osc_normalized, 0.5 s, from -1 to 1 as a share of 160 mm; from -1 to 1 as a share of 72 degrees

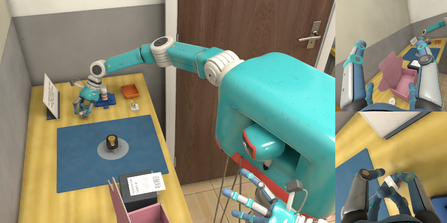R 328 -781 23, 50 -1 -87, -87 6 -50, 0, tips 0 -27 123, 11 0 120, 0 -17 79, -15 0 121. L 370 117 382, 38 -92 -7, -83 -38 42, 126, tips 0 73 123, 73 0 123, 0 -73 123, -73 0 123. Base. Camera 752 407 996, -46 -63 -62, -80 59 0

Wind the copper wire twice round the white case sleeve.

[0.001, 0.001, 0.001, 0.000, 0.000, 0.000, 1.00, 0.000, 0.000, 0.000, 0.000, 0.000, 0.000, 0.000, 0.000, 0.000, 0.000, 0.000, 0.000, 0.000, 0.000, 0.000, 0.000, 0.000, 0.000, -1.00, 0.000, 0.000, 0.000, 0.000, 0.000, 0.000, 0.000, 0.000, 0.000, 0.000, 0.000, 0.000, 0.000, 0.000, 0.000]
